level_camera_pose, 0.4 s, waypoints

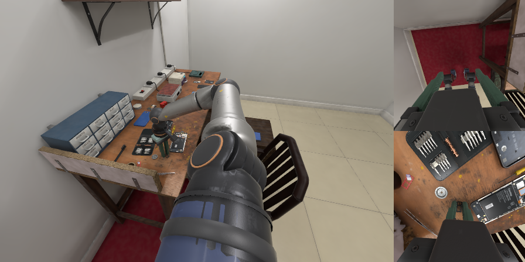R -158 579 500, -1 100 0, 68 0 74, 14. L -420 340 51, 0 100 0, 24 0 97, 80. Camera 591, 0 65 76, 100 0 0
R460645375499600500568500574014 L395585263500600500524500597080

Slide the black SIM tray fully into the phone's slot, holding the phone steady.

R460644375499600500568501574010 L397586265500600507523493597040
